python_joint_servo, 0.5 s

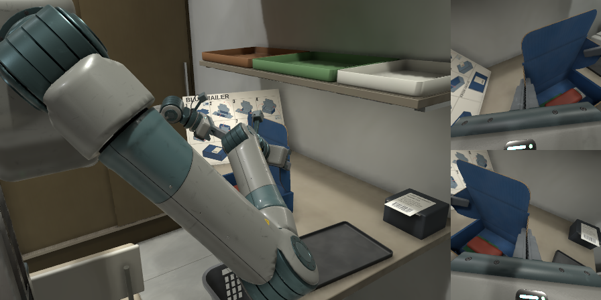R joints 34 24 -61 119 2 -70 46, 630 9 167, 77 35 -54, 43 -90 2, 3. L joints 7 34 -16 126 24 -61 15, 620 239 167, 80 -27 -54, -34 -94 -2, 3. Torso joints 909. Base. Camera 41 -753 581, 43 83 -35, 88 -48 -5
right.servo_j([0.601, 0.411, -1.061, 2.074, 0.041, -1.229, 0.809])
right.gripper.move(0.003)
left.servo_j([0.121, 0.598, -0.288, 2.195, 0.411, -1.067, 0.269])
left.gripper.move(0.003)
torso.move(0.909)
base.move(0.000, 0.000, 0.000)

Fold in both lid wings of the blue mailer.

right.servo_j([0.511, 0.160, -1.058, 1.988, -0.367, -1.570, 1.006])
right.gripper.move(0.005)
left.servo_j([0.080, 0.261, -0.307, 2.242, -0.171, -1.292, 0.476])
left.gripper.move(0.005)
